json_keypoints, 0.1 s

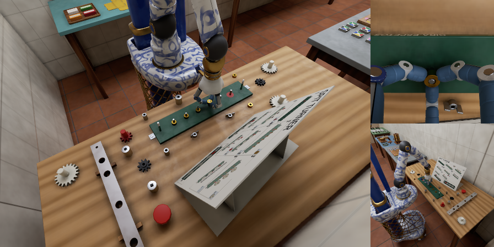R 395 16 867, 0 0 -100, 49 87 0, 15, tips 0 -16 132, 14 7 132, -13 7 132. Base. Camera 771 -299 1423, -51 26 -82, 52 86 -5
{"arm": {"points": [395.6, 15.5, 986.8, 386.7, 0.4, 866.8, 404.0, 30.8, 866.8], "thumb": [0.0, -16.4, 132.1], "index": [13.5, 7.1, 131.5], "middle": [-12.9, 7.2, 131.9]}, "base": [0.0, 0.0, 0.000]}

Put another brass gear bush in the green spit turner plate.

{"arm": {"points": [395.5, 14.5, 981.6, 390.4, 5.8, 861.5, 400.5, 23.6, 861.6], "thumb": [0.0, -14.0, 130.8], "index": [8.7, 4.5, 128.3], "middle": [-7.5, 4.5, 128.5]}, "base": [0.0, -0.2, 0.000]}
